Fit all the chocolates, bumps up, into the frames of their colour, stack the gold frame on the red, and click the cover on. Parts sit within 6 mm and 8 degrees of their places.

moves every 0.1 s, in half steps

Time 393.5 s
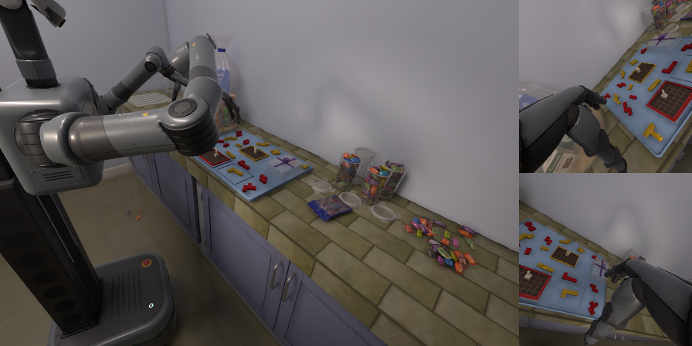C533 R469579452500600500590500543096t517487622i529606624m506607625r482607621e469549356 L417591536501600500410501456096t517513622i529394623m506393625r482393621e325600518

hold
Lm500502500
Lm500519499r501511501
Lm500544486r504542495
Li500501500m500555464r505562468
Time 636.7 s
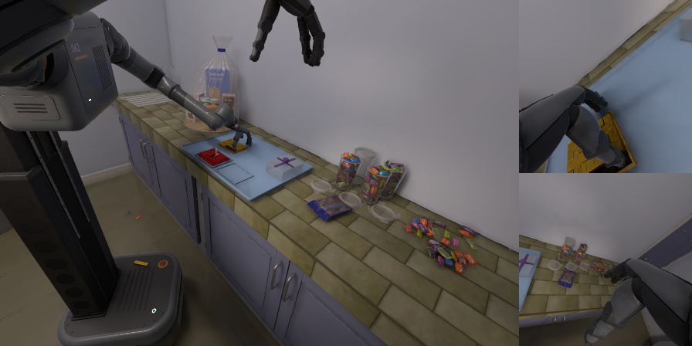C533 R512517379500600500599500517096t517489623i529604624m506605625r482605621e444504305 L488642530499600500430500429090t517506623i528400625m506400625r487460566e386562525

L498500506
L490500511
L484500515
L481498517
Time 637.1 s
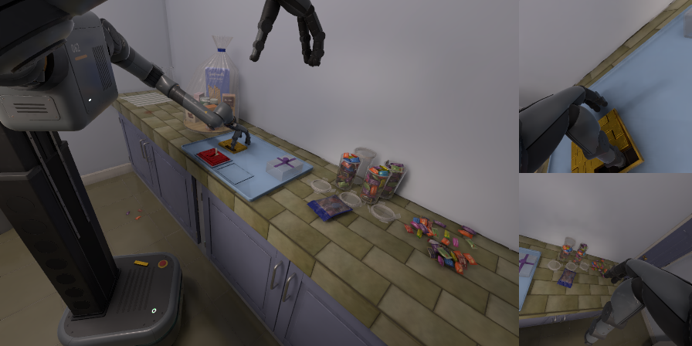C533 R512517379500600500599500517096t517489623i529604624m506605625r482605621e444504305 L486642533500600500430500429090t517506623i528400625m506400625r487460566e384561525

L478500520e485484512
L480500520
L484498515
L486498508
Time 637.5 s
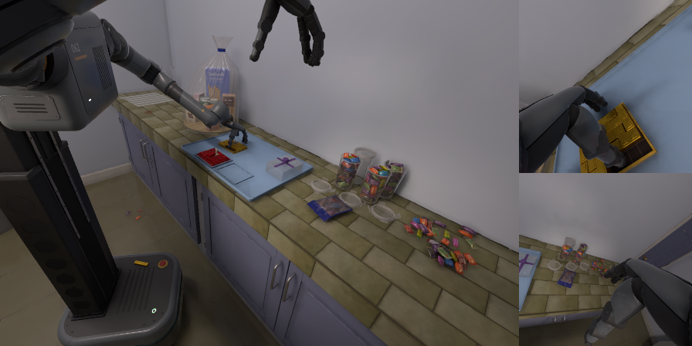C533 R512517379500600500599500517096t517489623i529604624m506605625r482605621e444504305 L482642536500600500430500429090t517506623i528400625m506400625r487460566e381559528

L488496504
L492486499
L493476495
L489468496
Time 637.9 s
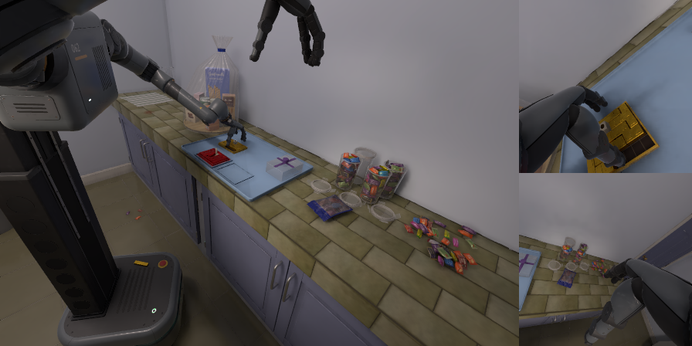C533 R512517379500600500599500517096t517489623i529604624m506605625r482605621e444504305 L480638536500600500430500429090t517506623i528400625m506400625r487460566e379556529

L484462498
L481464499
L484472498
L488486498
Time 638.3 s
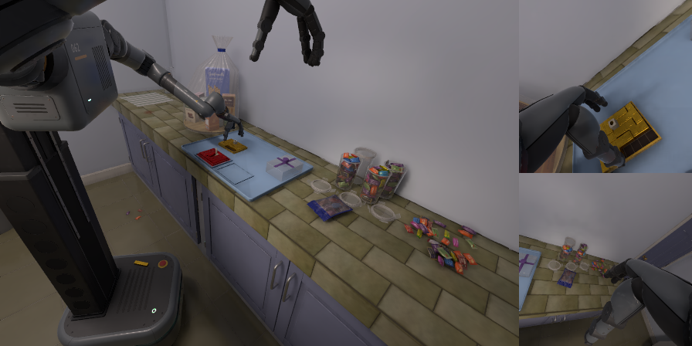C533 R512517379500600500599500517096t517489623i529604624m506605625r482605621e444504305 L476631536500600500430500429090t517506623i528400625m506400625r487460566e375551532

hold
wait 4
L499500502
hold
hold
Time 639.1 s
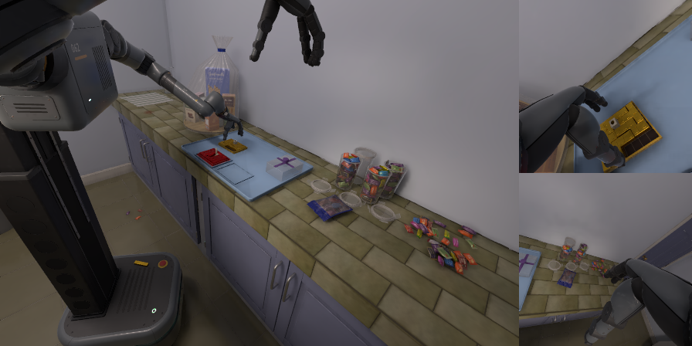C533 R512517379500600500599500517096t517489623i529604624m506605625r482605621e444504305 L476631536500600500430500429090t517506623i528400625m506400625r487460566e374550532

hold
L500500500t500501500m500501500
Lt500502500i500498500m500514499
Lt500504500i500496500m500541484
Lt500505499i500496499m500551462
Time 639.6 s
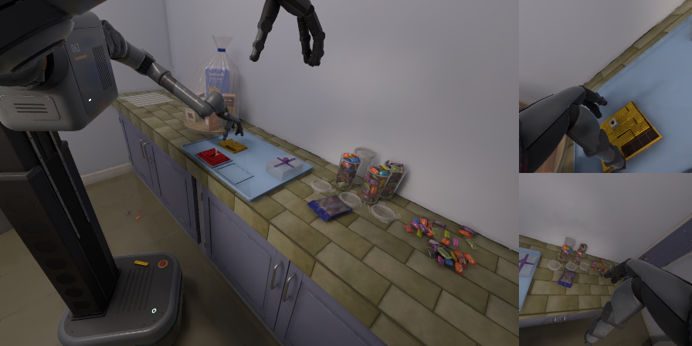C533 R512517379500600500599500517096t517489623i529604624m506605625r482605621e444504305 L476631536500600500430500429080t517510623i529396624m506431616r487460566e374550532

Lt500504499i500497499m500536456
Lm500515469
hold
Lm500501495
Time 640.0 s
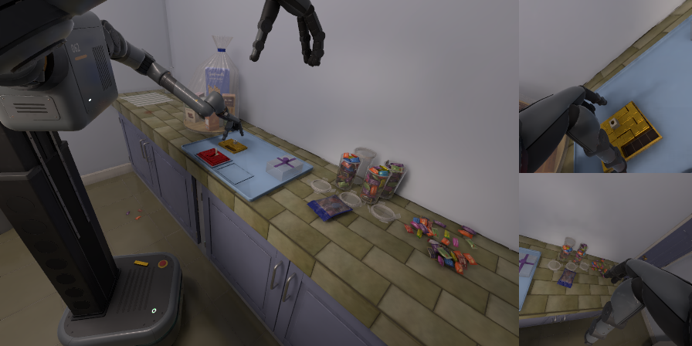C533 R512517379500600500599500517096t517489623i529604624m506605625r482605621e444504305 L476631536500600500430500429070t517513622i529396624m506456576r487460566e374550532

hold
L502498494500502500500t500495502i499506501
L502494484498508499500t500489502i499511501
L502490471497514501500i499510500
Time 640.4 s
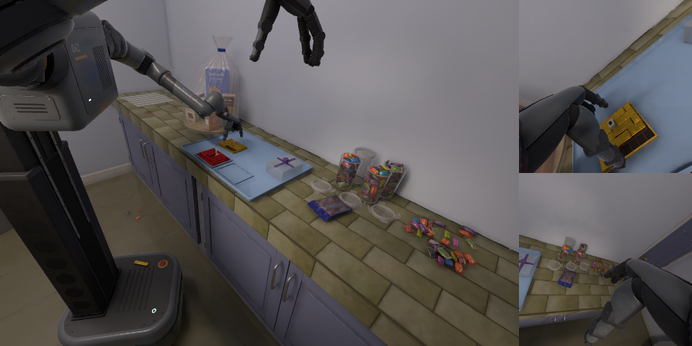C533 R512517379500600500599500517096t517489623i529604624m506605625r482605621e444504305 L476630533500600499427499432057t517505624i528406626m506456575r487460566e374550532

L502486458499522502500t500490500i499507499
L503482446499528502500t500490495i499507493
L500480436497534501500t500490491i499511487e499476508
L497480431497536501500t500489485i499511485e499474508
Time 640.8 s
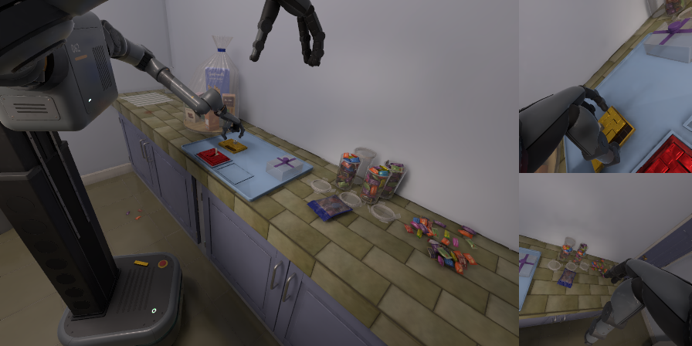C533 R512517379500600500599500517096t517489623i529604624m506605625r482605621e444504305 L477626521498600499413498450037t517491617i527419616m506456575r487460566e374546533

L493482431497536501500t500490488i499510490
L490484433497536501500t500490493i499510496
L486488433499536502500t500495499i500500499
L483488434500536500500t501495498i500504498m500500499r500500499
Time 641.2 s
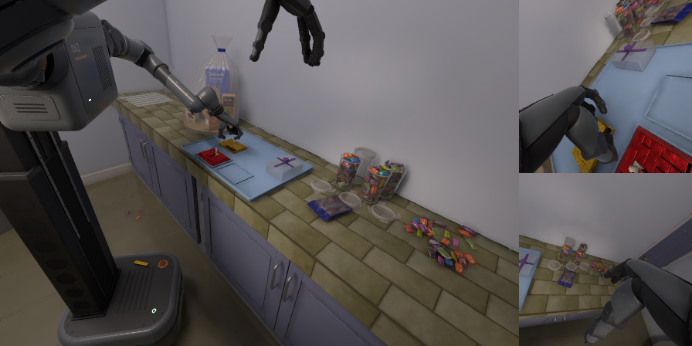C533 R512517379500600500599500517096t517489623i529604624m506605625r482605621e444504305 L475623508497600499404497472022t517481608i526428609m506456575r487460566e373542534

L481488436500536500500t500499499i500503500m500500501r500500501
L476492436499536502500t500497499m500500501r500500501
L476494438499536502500i500499501
L473496439498536499500t501495499i500505498m500500498r500500498
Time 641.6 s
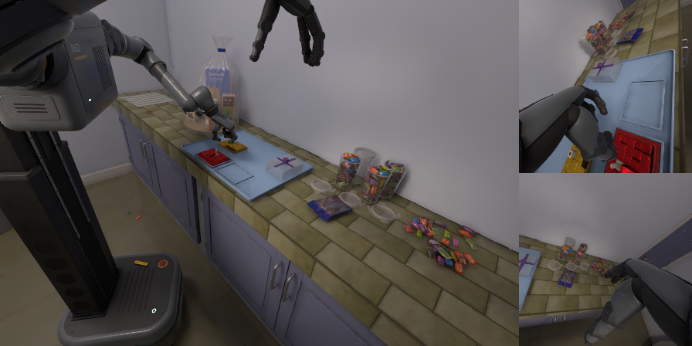C533 R512517379500600500599500517096t517489623i529604624m506605625r482605621e444504305 L470621494497600501400497500018t517478607i526430609m506456576r487460567e373540535

L469500440498536499500t500500501i500501500m500500499r500500499
L466502443498536499500t500499500i500503499
L464504442498538499500t499501501i500498501m500500501r500500501
L461508443498538499500
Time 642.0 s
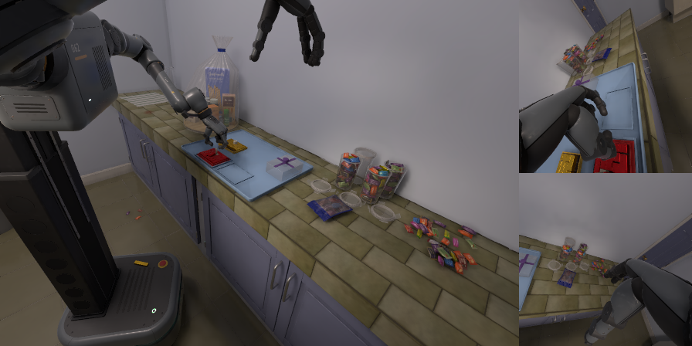C533 R512517379500600500599500517096t517489623i529604624m506605625r482605621e444504305 L462622481498600501404498528015t517476607i526433608m506456575r487460566e372538535

L459512444499536497500
L454516445499536497500
L452520446498536499500
L448526449496536499500
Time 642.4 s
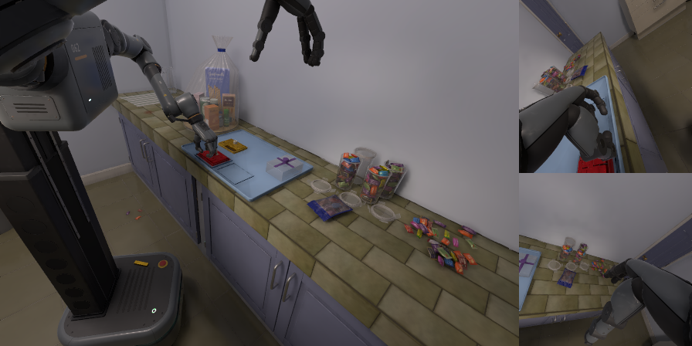C533 R512517379500600500599500517096t517489623i529604624m506605625r482605621e444504305 L452625469500600501415499553017t517477608i526431609m506456575r487460567e371539535

L446532450497536497500
L441542451497536497500
L434552453495536496500e500522494
L433558456494534498500
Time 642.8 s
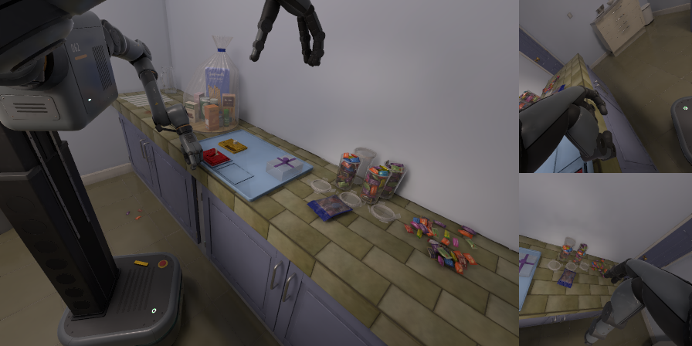C533 R512517379500600500599500517096t517489623i529604624m506605625r482605621e444504305 L438636457503600498436504576017t517477608i526431609m506456575r487460567e370543534

L433564463496530499500
L431570466498528499500
L430572470498526499500
L431572473499522497500
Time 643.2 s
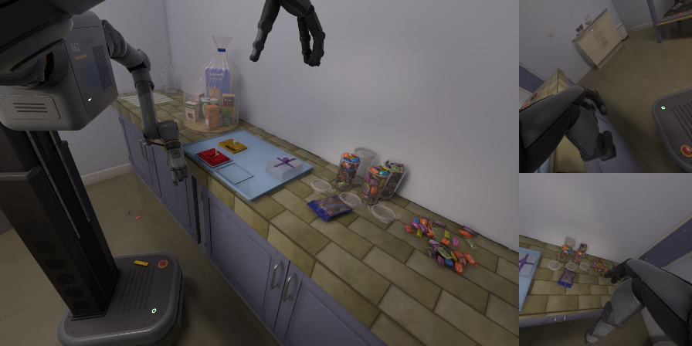C533 R512517379500600500599500517096t517489623i529604624m506605625r482605621e444503305 L423652449504600496453506588017t517477608i526431609m506456575r487460567e369551531

L432574475500520500500
L432574477502520501500
L431572479502520501500
L430572483502520501500
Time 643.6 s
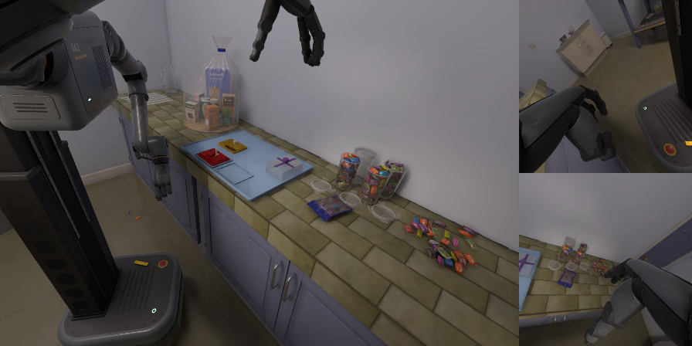C533 R512517379500600500599500517096t517489623i529604624m506605625r482605621e444503305 L408668444503600496467505594017t517477608i526431609m506456575r487460567e366561526

L429570485502520501500
L427570484502520501500
L426570486502518501500
L425568490503518503500
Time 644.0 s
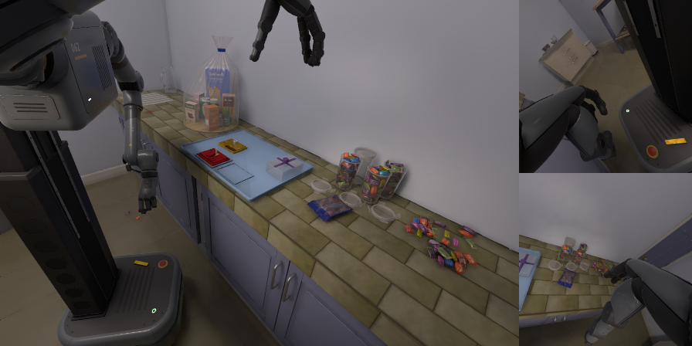C533 R512517379500600500599500517096t517489623i529604624m506605625r482605621e444503305 L392684441502600498481503598017t517477608i526431609m506456575r487460567e363570520

L424566492503520503500
L428562493504518501500
L434554495504516501500
L446542497501514503500
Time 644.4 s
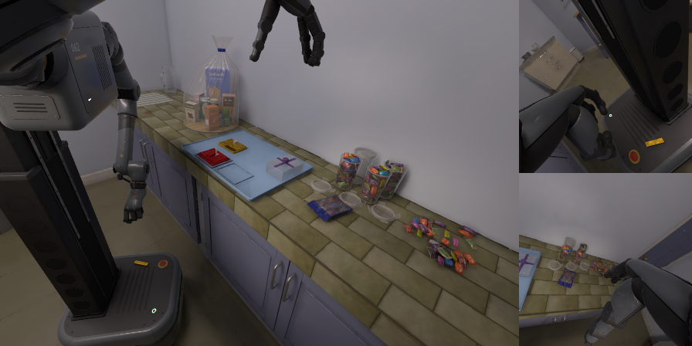C533 R512517379500600500599500517096t517489623i529604624m506605625r482605621e444503305 L378696440501600500493500600017t517477608i526431609m506456575r487460567e361577513

L460530498501512503500
L478518501
L491506501500502500500
hold
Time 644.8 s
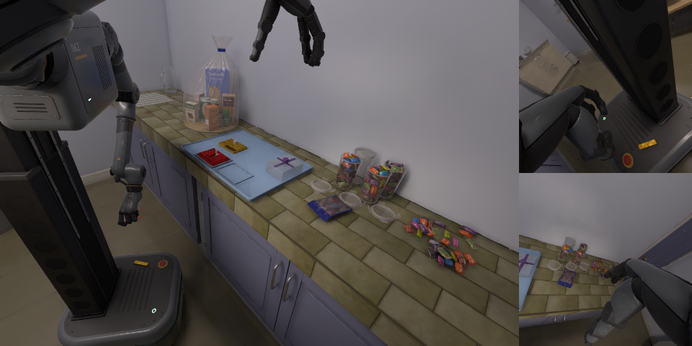C533 R512517379500600500599500517096t517489623i529604624m506605625r482605621e444503305 L373701440500600500498500600017t517477608i526431609m506456575r487460567e361579510

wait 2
R500502500 L500502500
R500510500e500510500 L500510500e502510501
R500520500e500522500 L500520500e501520503
R500528500e502530501 L501528498e501530503
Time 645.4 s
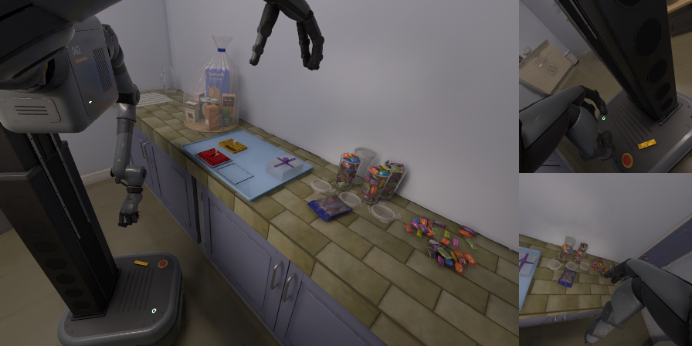C533 R512520379500600500599500516096t517489623i529604624m506605625r482605621e444506304 L373703440500600500499500600017t517477608i526431609m506456575r487460567e361581510

R500534500e500536500 L500536500e500536500
R500544500e498542499 L500544500e501542496
R500550500e499544497 L500550500e502546494
R500548500e499542497 L500548500e501546496
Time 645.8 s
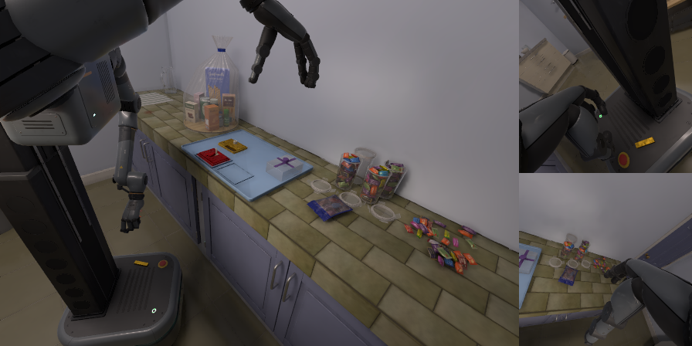C533 R512528379500600500599500517096t517489623i529604624m506605625r482605621e444515304 L373711440500600500499500600017t517477608i526431609m506456575r487460567e361590510

R500542500e500542500 L500542500e500542500
R499540502e500542500 L500540500e499540502
R499540502e500542500 L500540500e500540500
R500540500e500540500 L500540500e501540498
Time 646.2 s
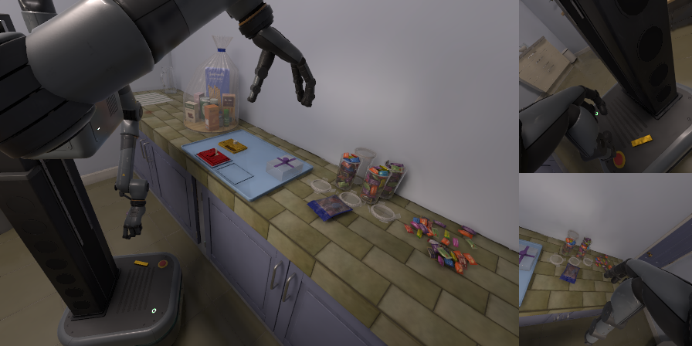C533 R512537379500600500599500517096t517489623i529604624m506605625r482605621e444524304 L373721440500600500498500600017t517477608i526431609m506456575r487460567e361600509

R500540500e500538500 L500538500e500540500
R500542500e500540500 L499540502e500540500
R500538500e500540500 L499540502e500540500
R500536500e500540500 L500538500e501538503
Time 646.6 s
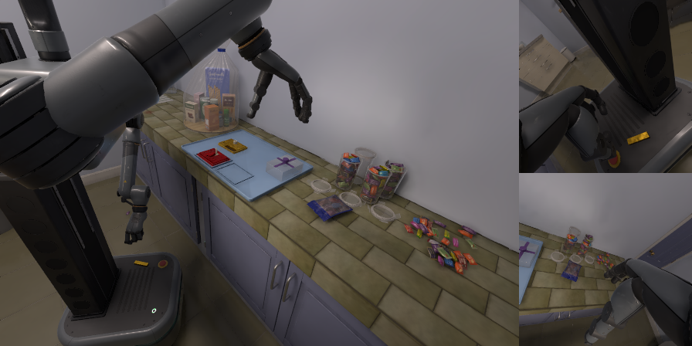C533 R512547379500600500599500517096t517489623i529604624m506605625r482605621e444533304 L373731440500600500498500600017t517477608i526431609m506456575r487460567e361609509

R500538500e500540500 L500538500e501540503
R500542500e500542500 L500542500e500542500
R500542500e500542500 L500542500e500542500
R498540499e500542500 L500540500e500542500
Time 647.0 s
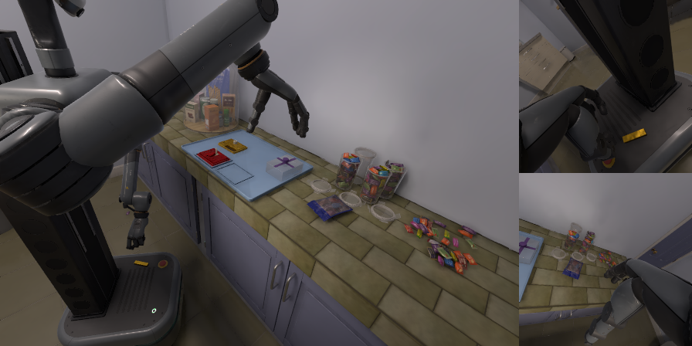C533 R512556379500600500599500517096t517489623i529604624m506605625r482605621e444542304 L373740440500600500498500600017t517477608i526431609m506456575r487460567e361618509

R498540499e500542500 L500540500e500542500
R500542500e500542500 L500542500e500542500
R500544500e500542500 L501542498e500542500
R500540500e500540500 L500540500e500540500
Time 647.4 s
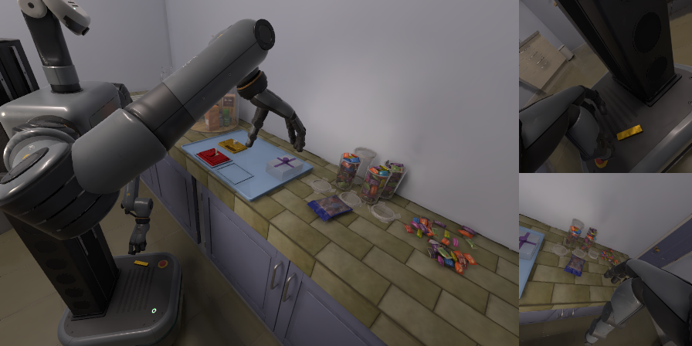C533 R512566379500600500599500517096t517489623i529604624m506605625r482605621e444551304 L373749440500600500498500600017t517477608i526431609m506456575r487460567e361627509

R500538500e500538500 L500538500e500538500
R500534500e502538501 L500536500e501538503
R500528500e503538503 L500530500e499534508
R500520500e503528503 L499520502e499524508
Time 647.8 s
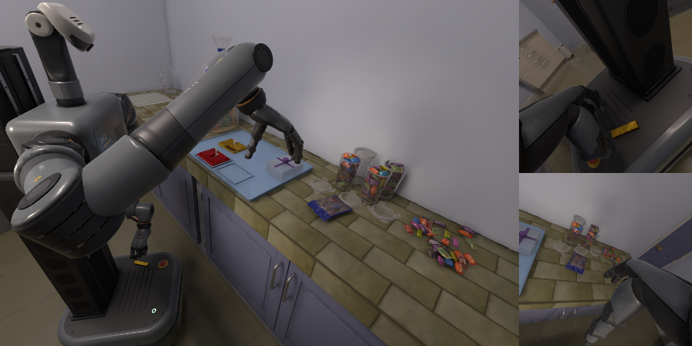C533 R512573379500600500599500517096t517489623i529604624m506605625r482605621e444560304 L373757440500600500499500600017t517477608i526431609m506456575r487460567e361635510

R500510500 Le499512504
hold
L500502500
hold
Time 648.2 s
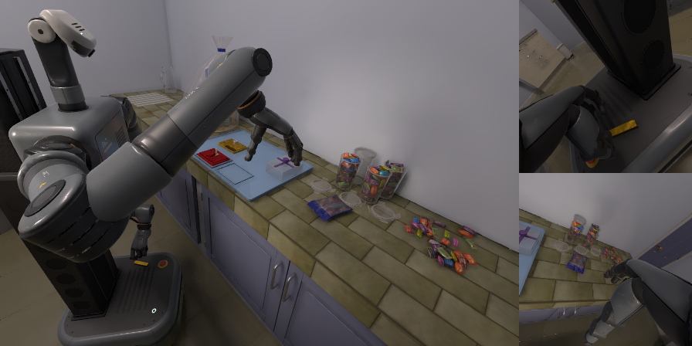C533 R512574379500600500599500517096t517489623i529604624m506605625r482605621e444561305 L373758440500600500498500600017t517477608i526431609m506456575r487460567e361636511

hold
L499512497t501499500i500501500
L497524497t501497499i500502499m500500499
L496536494t500499500i500501500m500500499
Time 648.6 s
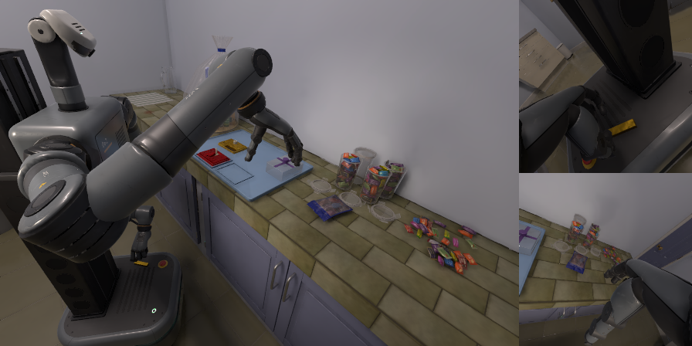C533 R512575379500600500599500517096t517489623i529604624m506605625r482605621e444561305 L372761439500600500498500600014t518475608i526432608m506456575r487460567e361638509

L496542494m500501500
L495542492500502500500m500500501
L494538494
L497528497
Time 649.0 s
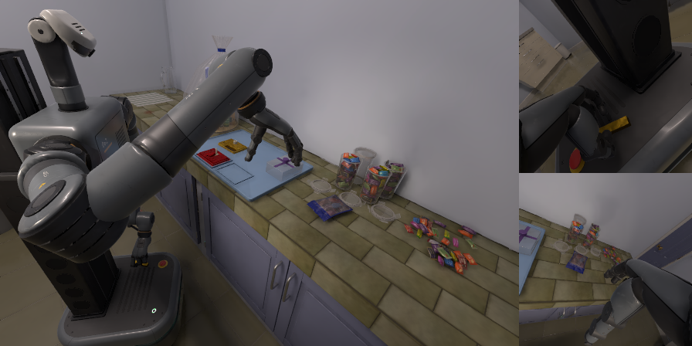C533 R512575379500600500599500517096t517489623i529604624m506605625r482605621e444561305 L371770438500600500499500600015t517476608i526432609m506456575r487460567e361644501

L499518497
L499508497
hold
L500500500
hold
L500502500
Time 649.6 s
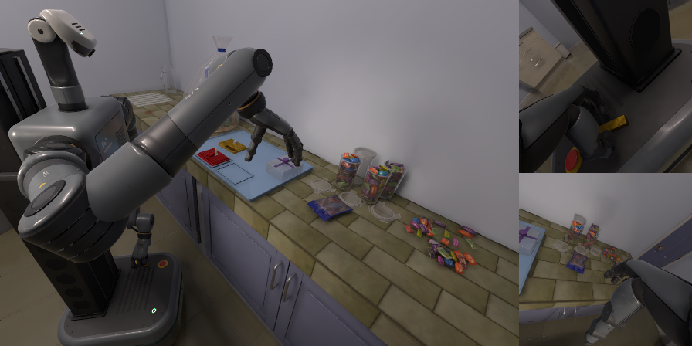C533 R512575379500600500599500517096t517489623i529604624m506605625r482605621e444561305 L371772438500600500499500600015t517476608i526432609m506456575r487460567e361645499

L500506500
L500512500
L500514500
L500514500
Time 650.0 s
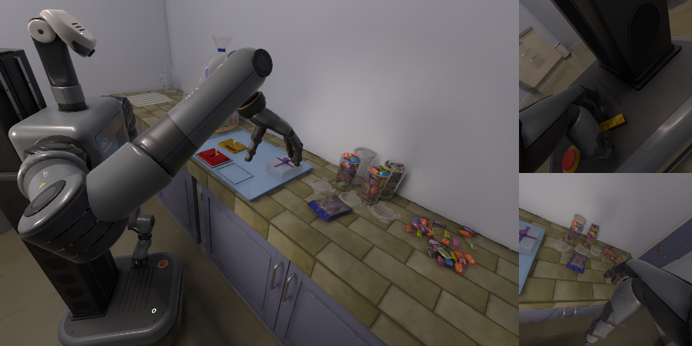C533 R512575379500600500599500517096t517489623i529604624m506605625r482605621e444561305 L371774438500600500499500600015t517476608i526432609m506456575r487460567e361646497

L500510500
L499508502
hold
hold
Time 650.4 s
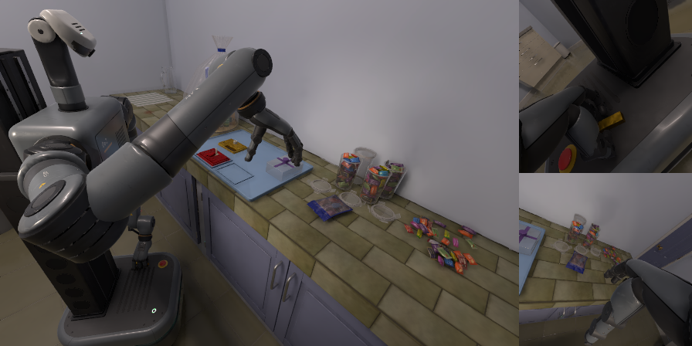C533 R512575379500600500599500517096t517489623i529604624m506605625r482605621e444561305 L371776438500600500499500600015t517476608i526432609m506456575r487460567e362647495

hold
Lt500495499i499505500
hold
Li499505500
Lt500498500i499505500
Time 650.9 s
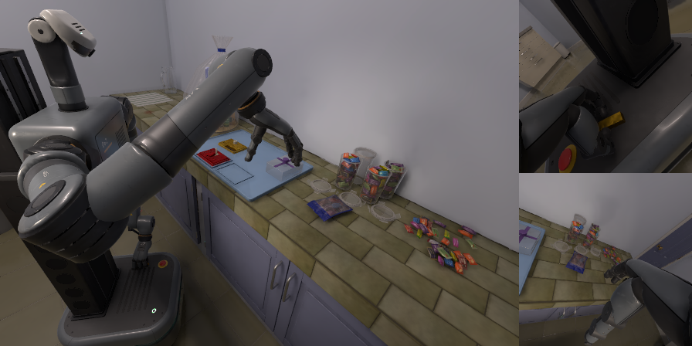C533 R512575379500600500599500517096t517489623i529604624m506605625r482605621e444561305 L371776438500600500499500600007t517471607i525438609m506456575r487460567e362647495

Li499505500
Lt500498500i499505500
Lt500502500i500501500
Lt501499499i500502498m500500498r500500499
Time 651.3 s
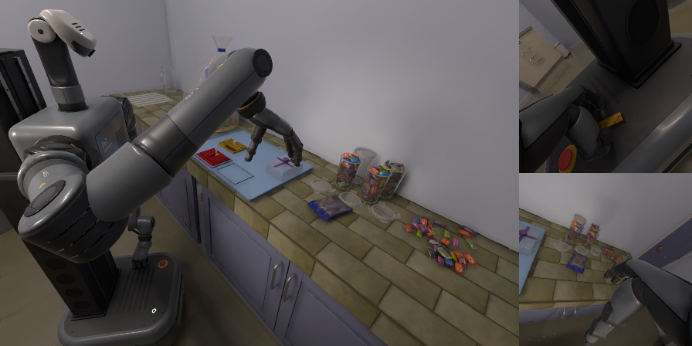C533 R512575379500600500599500517096t517489623i529604624m506605625r482605621e444561305 L371776438500600500499500600006t517471607i525441609m506456575r487460567e362647495

Lt501495498i500505497m500500497r500500497
Lt501493497i500506496m500500497
Li500505497m500500497r500500497
Lt501493498i499507497m500500497r500500497
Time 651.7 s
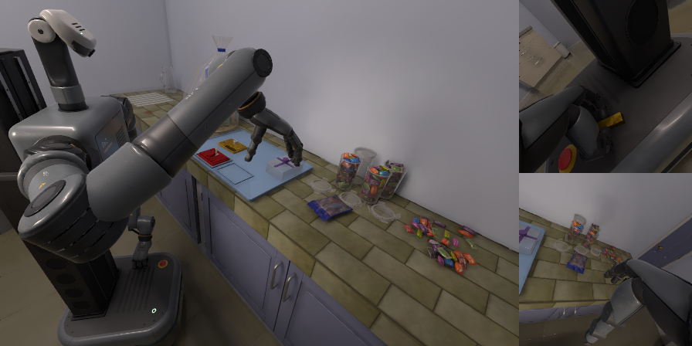C533 R512575379500600500599500517096t517489623i529604624m506605625r482605621e444561305 L371776438500600500499500600004t517469606i525441608m506456571r487460563e362647495

Lm500500497r500500497
Lt501493498m500500497r500500497
Li499508496m500500497r500500497
L500498500
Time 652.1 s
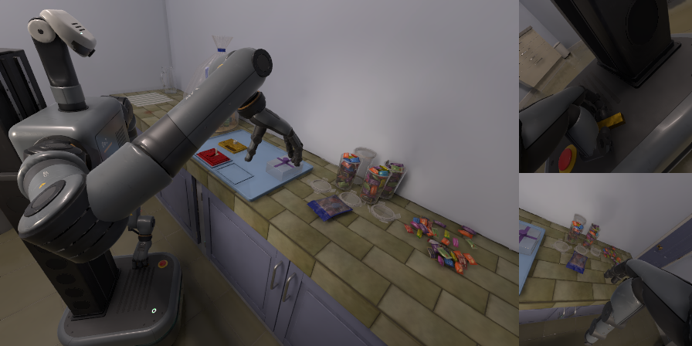C533 R512575379500600500599500517096t517489623i529604624m506605625r482605621e444561305 L371776438500600500499500600004t517469607i525442609m506456567r487460559e362647495

L500492500m500500497r500499498
L500486500
L500480500
L500474500m500499498r500499499
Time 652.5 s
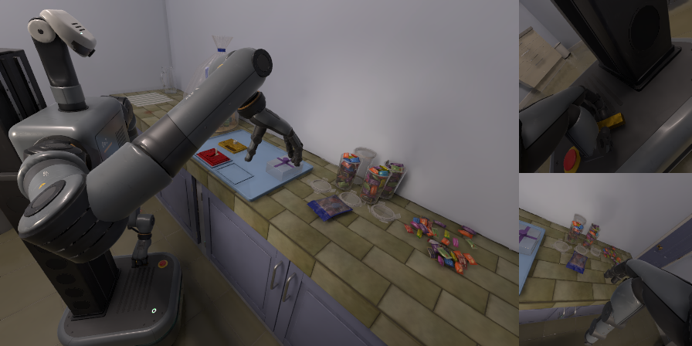C533 R512575379500600500599500517096t517489623i529604624m506605625r482605621e444561305 L371772437500600500499500600004t517469607i525442609m506456565r487459558e361646498

L498468499
L500468500
L500476500
L500486500
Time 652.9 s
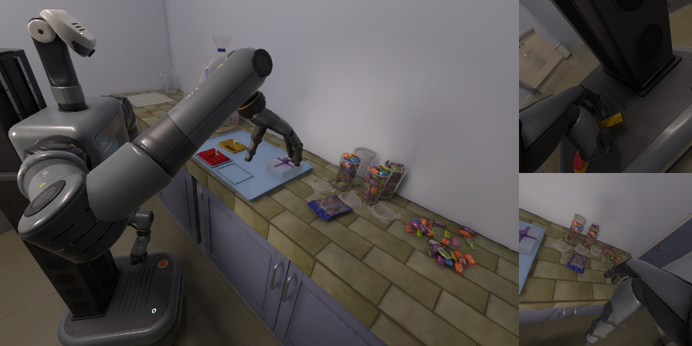C533 R512575379500600500599500517096t517489623i529604624m506605625r482605621e444561305 L371766438500600500499500600004t517469607i525442609m506455564r487458557e360642503

hold
hold
hold
R500498500 L500496500
R500490500e500490500 L500490500500498500500e501490503
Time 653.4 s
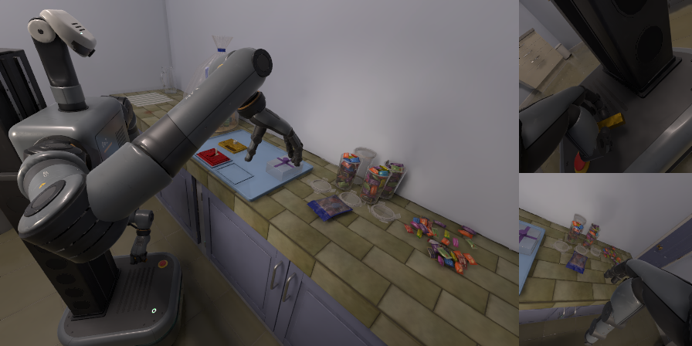C533 R512574379500600500599500517096t517489623i529604624m506605625r482605621e444561305 L371766437500600500499500600004t517469607i525442609m506455564r487458557e360642504

R500480500e500478500 L500482500e500480500
R500470500e500470500 L498472499e501470498
R498462499e500462500 L500462500e501462498
R500456500e500456500 L500454500e500456500
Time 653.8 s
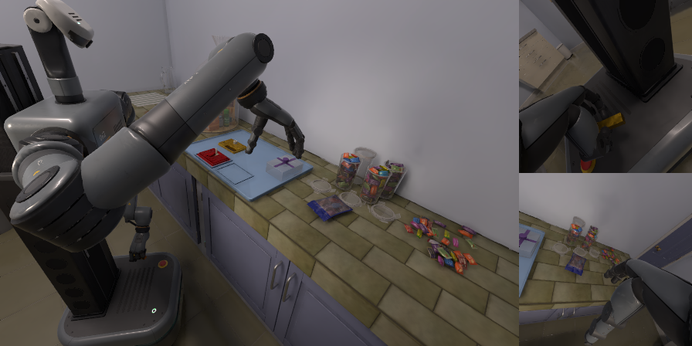C533 R512568379500600500599500517096t517489623i529604624m506605625r482605621e444555305 L371759438500600500498500600004t517469607i525442609m506455563r487458557e360635504

R500448500e501454503 L500448500e500452506
R500450500e501454503 L500448500e500454506
R500454500e499456502 L500452500e501456503
R500458500e500458500 L499458502e500458500
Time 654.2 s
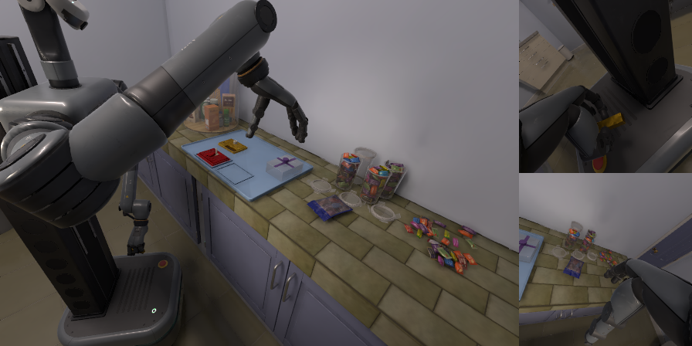C533 R512557379500600500599500516096t517489623i529604624m506605625r482605621e444545305 L371748438500600500499500600004t517469607i525442609m506455563r487458557e360625505

R500456500e500458500 L500458500e501460498
R499458502e500458500 L500458500e502460501
R499460502e500460500 L500460500e503460499
R500460500e500460500 L500460500e501460498
